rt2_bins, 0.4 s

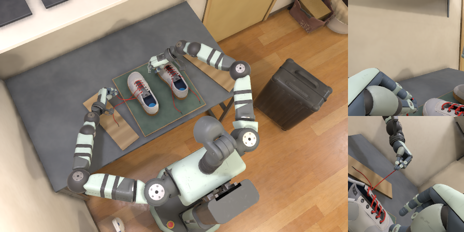R 602 -71 937, 4 30 -95, 27 91 30, 9, tips 13 24 105, 13 54 105, 5 37 62, -8 34 56. L 596 137 925, 6 -80 -59, -95 14 -29, 0, tips 10 -36 105, 14 -42 105, 6 -38 54, -8 -36 48. Base. Camera -30 280 2260, 27 -23 -94, -51 -86 6

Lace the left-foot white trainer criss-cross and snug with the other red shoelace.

0 128 128 128 128 128 128 227 128 128 128 128 128 128 128 128 128 128 128 128 118 136 106 163 113 83 255 128 128 128 128 128 128 128 128 128 128 128 128 128 128 128
